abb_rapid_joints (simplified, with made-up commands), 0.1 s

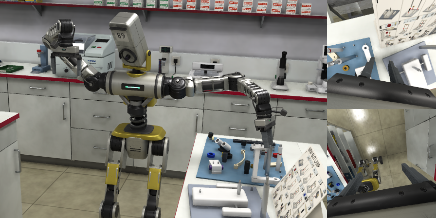R joints -5 132 43 103 -39 106 -140, 301 -269 483, 0 0 -100, 0 -100 0, 110. L joints 53 105 -56 84 -92 78 47, 302 670 229, 12 23 -97, 89 -45 0, 39. Torso joints 417. Base. Camera 2003 468 846, -95 -15 -28, -17 98 4
T_ROB_R: MoveAbsJ [-5.0,132.1,42.7,103.5,-38.6,105.7,-140.2], v10, fine, tool0;
T_ROB_R: g_MoveTo 110.0;
T_ROB_L: MoveAbsJ [52.8,104.5,-56.3,84.2,-92.1,77.9,46.7], v10, fine, tool0;
T_ROB_L: g_MoveTo 39.1;
Set_torso [417.4];
Set_base [0.0,0.0,0.0];

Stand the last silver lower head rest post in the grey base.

T_ROB_L: MoveAbsJ [57.0,113.7,-64.4,88.3,-87.2,74.6,43.5], v400, fine, tool0;
Set_base [0.1,0.0,0.0];
